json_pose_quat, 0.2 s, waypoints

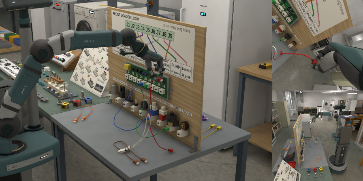R 323 604 443, 30 6 -95, 7 99 9, 5, tips 15 33 124, 16 60 126, 7 45 63. Base. Camera 1600 -596 995, -72 61 -33, 64 77 -1
{"arm": {"position": [0.323, 0.604, 0.443], "rotation": [0.151, 0.041, 0.987, 0.039], "gripper": 0.005, "thumb": [0.015, 0.033, 0.124], "index": [0.016, 0.060, 0.126], "middle": [0.007, 0.045, 0.063]}, "base": [0.000, 0.000, 0.000]}

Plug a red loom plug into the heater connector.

{"arm": {"position": [0.324, 0.606, 0.449], "rotation": [0.152, 0.042, 0.987, 0.044], "gripper": 0.000, "thumb": [0.017, 0.051, 0.118], "index": [0.019, 0.041, 0.118]}}
